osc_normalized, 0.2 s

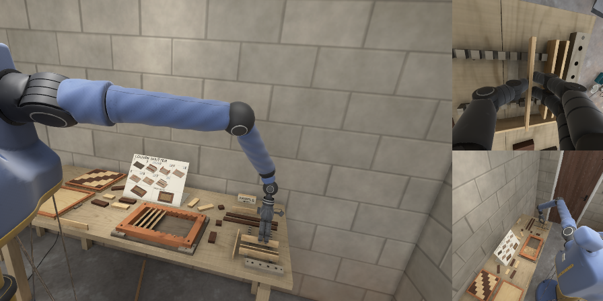R 203 -1038 62, -23 8 -97, -91 35 24, 1, tips 0 -8 175, 15 15 178, -15 15 178. Base. Camera -637 -641 790, 94 -18 -29, -16 -98 9

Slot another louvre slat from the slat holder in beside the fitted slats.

[0.034, 0.125, 0.140, 0.026, 0.039, -0.095, 1.00, 0.000, 0.000, 0.000, 0.000, 0.000, 0.000, 0.000, 0.000, 0.000, 0.000, 0.000, 0.000]
